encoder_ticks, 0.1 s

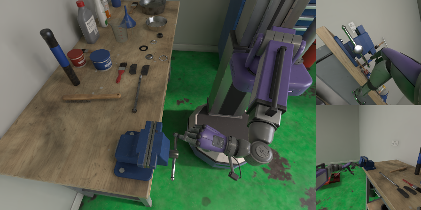R joints 17 81 38 -92 -83 82, 504 -376 911, -32 -77 -56, 13 -62 77, 65, tips 15 -10 122, 16 103 119, 6 36 87, -9 32 78, -18 33 71. Torso joints 519. Camera 772 -412 1455, -60 -12 -79, -15 99 -4
2243,2975,38,999,1099,2975,65,15,-10,122,16,103,119,6,36,87,-9,32,78,-18,33,71,519

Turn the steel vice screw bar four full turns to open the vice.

2248,2935,40,993,1103,3016,65,15,-10,122,16,103,119,6,36,87,-9,32,78,-18,33,71,519
